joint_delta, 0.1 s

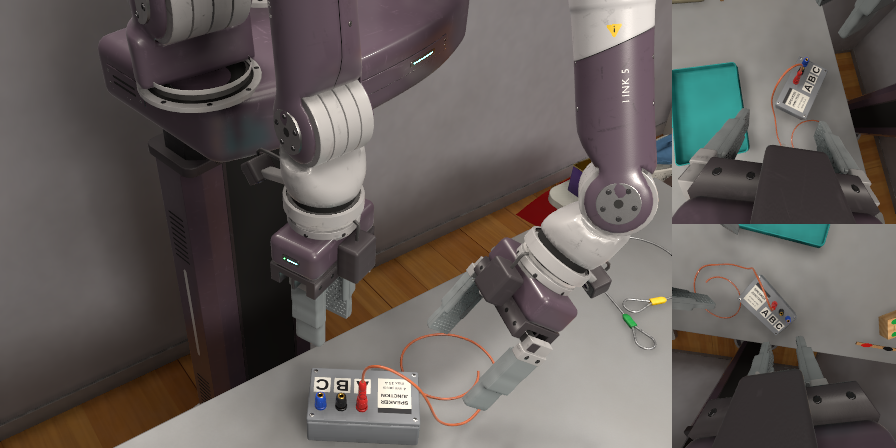R joints 11 7 45 120 -3 8 -19, 295 -236 987, 0 -1 -100, 18 -98 1, 35. L joints -29 68 -5 91 -122 -43 37, 396 -141 932, -29 -50 -82, -86 52 -2, 94. Torso joints 822. Camera 663 -593 1527, -54 55 -64, 71 71 0

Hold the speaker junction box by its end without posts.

R478524513484514475500500 L489548486431419448508500
